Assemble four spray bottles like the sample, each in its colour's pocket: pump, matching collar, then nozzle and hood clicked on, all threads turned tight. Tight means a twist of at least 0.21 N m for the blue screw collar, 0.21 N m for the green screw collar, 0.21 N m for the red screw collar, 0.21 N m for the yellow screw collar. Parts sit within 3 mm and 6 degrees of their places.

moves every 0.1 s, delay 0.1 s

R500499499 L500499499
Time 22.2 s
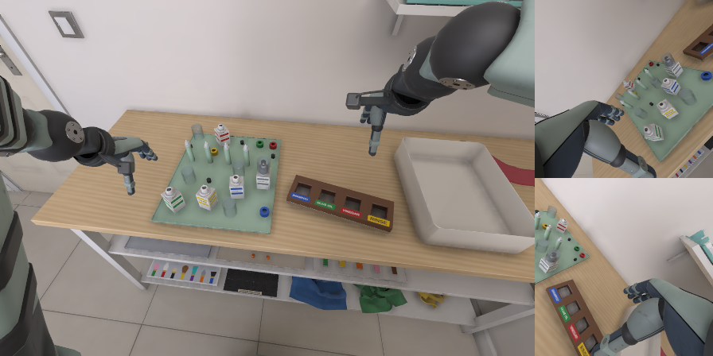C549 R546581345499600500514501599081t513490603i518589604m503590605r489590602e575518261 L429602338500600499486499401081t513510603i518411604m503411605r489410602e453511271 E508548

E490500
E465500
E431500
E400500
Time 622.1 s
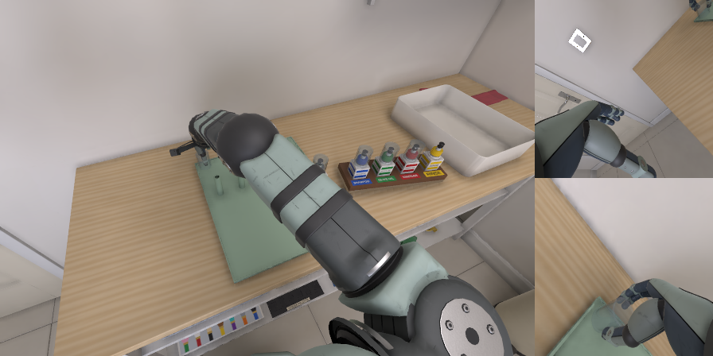C549 R445643391499600499463501593039t512510604i520561605m505561606r491534555e490561314 L373602269501600500554499416081t513510603i518411604m503411605r489410602e436511233 E467548

R502488498m500494500
R503477498t501502500i500499500m500499500
R507465498500501500500t501508500i500496500m500498499
R513456498500502500500t501513499i500493499m500496498r500500498
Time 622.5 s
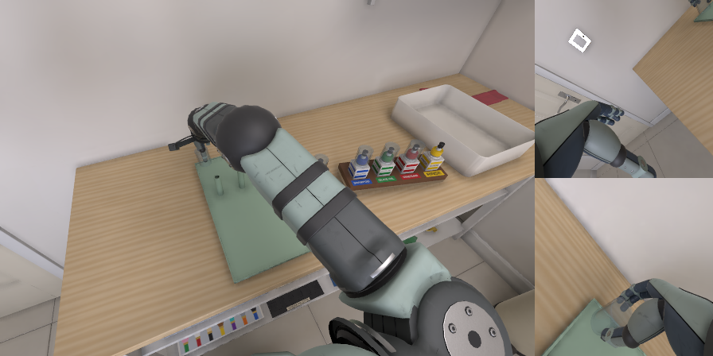C549 R446636391499600499463501593038t513509605i520561605m505558606r491534555e491558313 L373602268501600500554499416081t513510603i518411604m503411605r489410602e436511233 E467548

R525451498500504500500t500515498i499493498m500494497e508465489
R538452498500505500500t500513498m500493497r500500497
R550459497500506500500t500514498i499492498
R557469497500507500500m500493498r500500498
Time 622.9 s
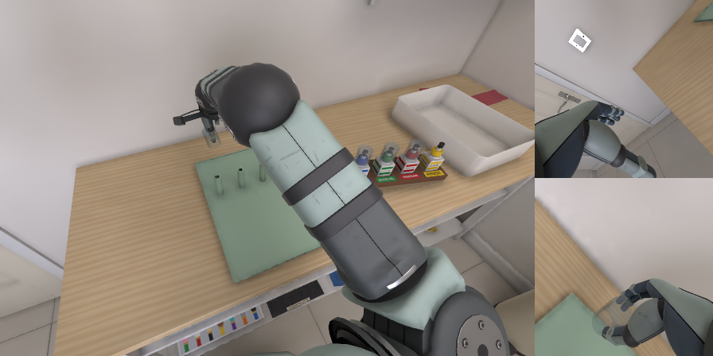C549 R458616391499600500468500595035t512511604i520559605m505557605r491534553e494542307 L373602269501600500554499416081t513510603i518411604m503411605r489410602e436511233 E467548

R562479498500507500500i500493499r500500498
R563486498499507500500
R564492497499507500500i499493499r500500498
R565495497500507500500
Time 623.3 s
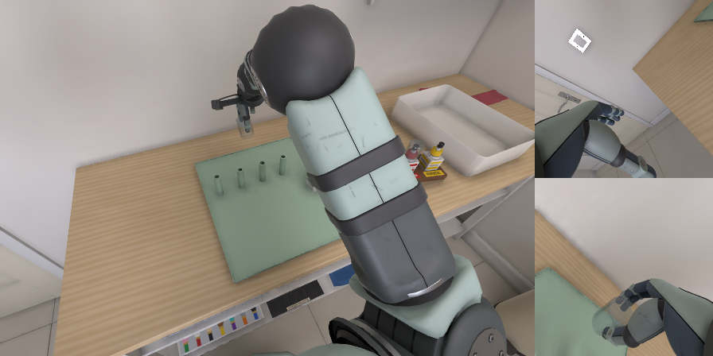C549 R484608390499600499478501598034t512511604i521559605m505557605r491534550e504528303 L373602269501600500553499416081t513510603i518411604m503411605r489410602e435511233 E467548

R565497497500507500500r500501498
R565498497500507499500
R565499497500507499500
R565499497500507500500e524495505
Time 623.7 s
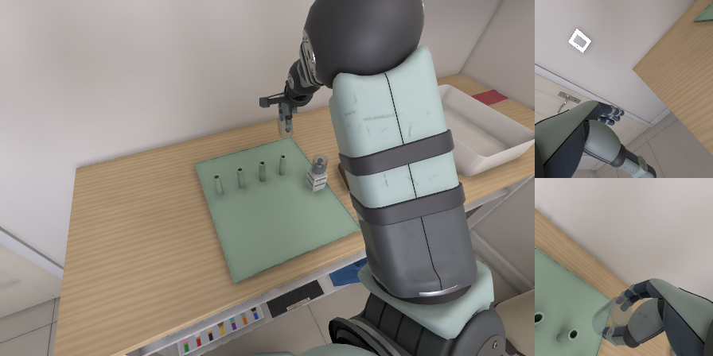C549 R512607389499600500489500599034t512511604i520559605m505557605r491535548e515522303 L373602269501600500553499416081t513510603i518411604m503411605r489410602e435511233 E467548

R564500497500507500500t502514498r500501499e525497506
R564499497500507500500
R564499496500507500500
R565499497500507499500
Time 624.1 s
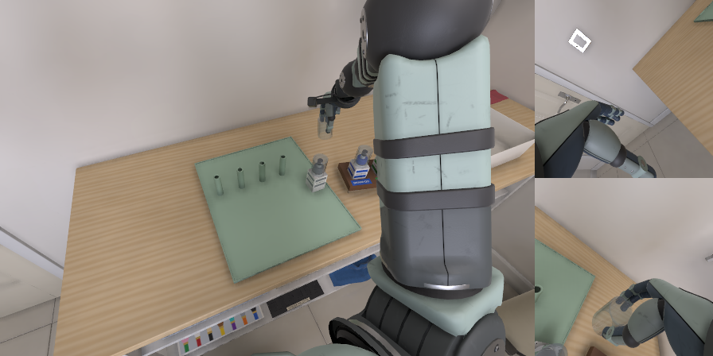C549 R539607388499600500499500600034t512511604i520559605m505557605r491535548e527520305 L373602269501600500553499416081t513510603i518411604m503411605r489410602e435511233 E467548

R564499497500507499500t501515498r500501499
R564498497500507500500t501514498
R564499496500508500500
R564499496500508500500
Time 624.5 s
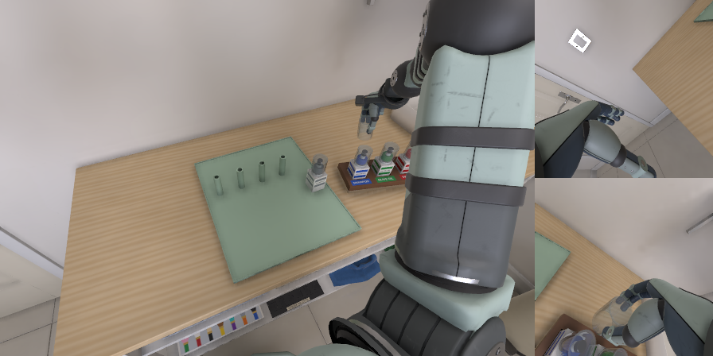C549 R567607387500600500510500600034t513511604i520559606m505557605r491536547e542520307 L373602269501600500553499416081t513510603i518411604m503411605r489410602e435511233 E467548

R563498496500507500500
R563498497501507500500
R563499497501507499500
R562499496500507499500
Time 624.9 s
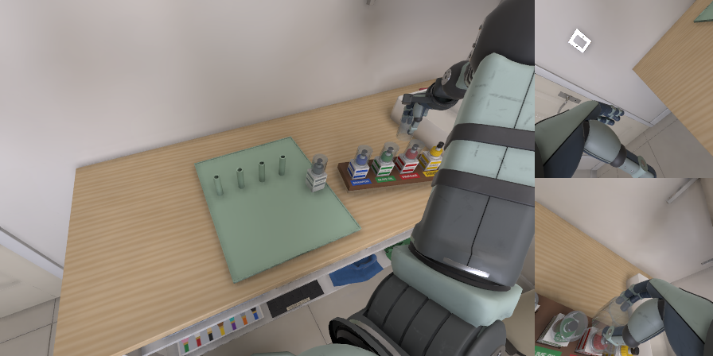C549 R595607387499600500521500598034t513511604i520559606m505557605r491536547e557524308 L373602269501600500553499416081t513510603i518411604m503411605r489410602e435511233 E467548

R557499496500506500500t501515498i499492498
R550500497500506500500
R536505497t501514498i499493498
R522508498501503499500
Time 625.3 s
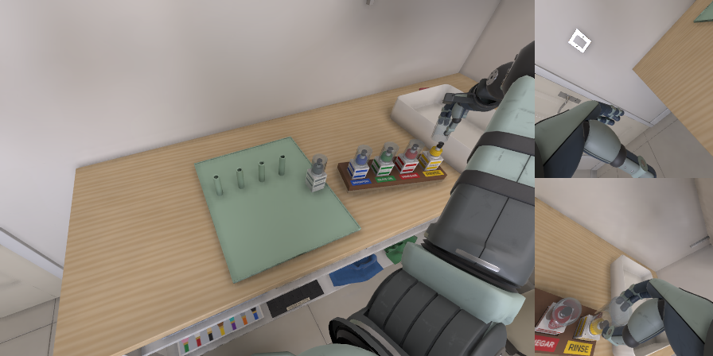C549 R618607386499600500529500596034t513511604i520559605m505557605r491536547e571533308 L373602269501600500553499416081t513510603i518411604m503411605r489410602e434511233 E467548

R510505498
hold
R499498499500500500500
hold
